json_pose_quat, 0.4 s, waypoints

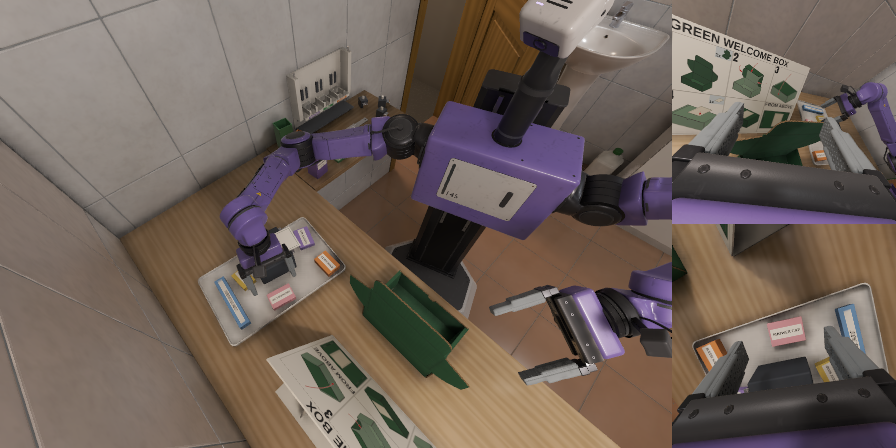R 545 -382 134, 15 23 -96, 83 -56 0, 93. L 521 98 350, 60 -71 -36, -61 -70 37, 94. Base. Camera 740 -88 844, -49 -27 -83, -46 89 -2
{"right": {"position": [0.545, -0.382, 0.134], "rotation": [0.065, -0.876, -0.463, -0.121], "gripper": 0.093}, "left": {"position": [0.521, 0.098, 0.350], "rotation": [0.337, 0.803, -0.189, 0.453], "gripper": 0.094}, "base": [0.000, 0.000, 0.000]}

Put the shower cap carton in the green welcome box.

{"right": {"position": [0.548, -0.376, 0.035], "rotation": [0.066, -0.868, -0.478, -0.121], "gripper": 0.090}}
